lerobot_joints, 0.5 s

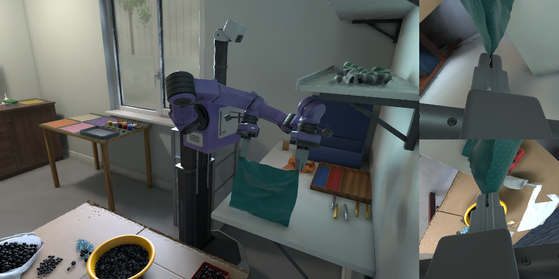R joints 139 42 66 137 -27 -113 64, 317 -169 262, 7 -33 -94, 83 -51 24, 2. L joints 77 -3 125 70 -71 -121 -108, 534 -122 262, 7 -33 -94, 56 80 -24, 1. Torso joints 753. Base. Camera 842 -967 651, -62 71 -33, 75 67 2
{"right_j1.pos": 138.5, "right_j2.pos": 41.9, "right_j3.pos": 66.0, "right_j4.pos": 136.6, "right_j5.pos": -26.6, "right_j6.pos": -113.2, "right_j7.pos": 63.7, "right_grip.pos": 2, "left_j1.pos": 76.8, "left_j2.pos": -3.4, "left_j3.pos": 124.9, "left_j4.pos": 69.8, "left_j5.pos": -71.0, "left_j6.pos": -120.6, "left_j7.pos": -108.1, "left_grip.pos": 1, "t1.pos": 752.5, "forward.pos": 0.0, "left.pos": 0.0, "turn_left.pos": 0.0}

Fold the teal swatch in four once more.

{"right_j1.pos": 138.5, "right_j2.pos": 41.9, "right_j3.pos": 66.0, "right_j4.pos": 136.6, "right_j5.pos": -26.6, "right_j6.pos": -113.2, "right_j7.pos": 63.8, "right_grip.pos": 0, "left_j1.pos": 76.8, "left_j2.pos": -3.4, "left_j3.pos": 124.9, "left_j4.pos": 69.8, "left_j5.pos": -71.0, "left_j6.pos": -120.6, "left_j7.pos": -108.1, "left_grip.pos": 0, "t1.pos": 752.5, "forward.pos": -0.2, "left.pos": 0.0, "turn_left.pos": 0.0}
